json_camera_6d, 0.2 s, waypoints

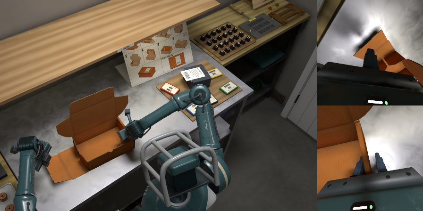R -153 129 1662, -28 15 95, 84 -43 32, 30. L -468 240 1453, 2 47 88, 35 -83 43, 0. Base. Camera 1377, 7 -65 -75
{"right": {"position": [-0.153, 0.129, 1.662], "rotation": [-0.457, -0.889, 0.007, 0.845, -0.432, 0.315], "gripper": 0.030}, "left": {"position": [-0.468, 0.240, 1.453], "rotation": [-0.938, -0.299, 0.175, 0.346, -0.833, 0.432], "gripper": 0.000}, "base": [0.000, 0.000, 0.000]}

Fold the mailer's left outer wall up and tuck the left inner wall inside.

{"right": {"position": [-0.155, 0.133, 1.667], "rotation": [-0.451, -0.892, -0.008, 0.850, -0.432, 0.302], "gripper": 0.030}, "left": {"position": [-0.486, 0.258, 1.455], "rotation": [-0.876, -0.418, 0.242, 0.481, -0.792, 0.375], "gripper": 0.000}, "base": [0.000, 0.000, 0.000]}
